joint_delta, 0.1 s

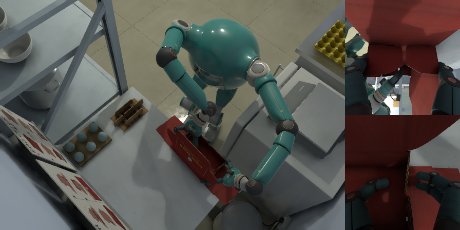R joints 152 19 -110 91 -100 76 28, 565 81 26, 67 -19 -72, -25 -97 3, 53, tips 0 -35 132, 12 34 133, -12 34 134. L joints 114 77 -87 59 -28 88 -10, 593 282 42, -12 -73 -67, 98 -21 6, 126, tips 0 80 142, 12 -73 146, -12 -75 144. Torso joints 329. Base. Camera 1053 287 1376, -40 -21 -89, -53 84 4

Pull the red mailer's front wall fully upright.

R506504505508506507513499i500500499m500500500 L497501500503499495496498t500488505i500509503m500507504 B500500500
